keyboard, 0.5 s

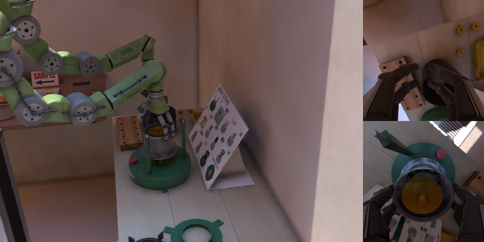R -113 835 1445, 0 100 0, -71 0 70, 106, tips 18 -61 148, 18 61 148, -18 61 148, -18 -61 148. L -176 872 1877, 0 100 0, 99 0 -13, 18, tips 18 17 146, 18 -17 146, -18 -16 146, -18 17 146. Base. Camera 1034, -1 48 88, 100 2 0

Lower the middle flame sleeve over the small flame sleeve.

R> r13 s1 z7 thumb 0 -17 -2 index -1 25 -2 middle -1 24 -2 ring -1 -25 -2 L> d18 f6 s27 q15 z58 thumb 0 28 0 index 0 -28 0 middle 0 -28 0 ring 0 29 0
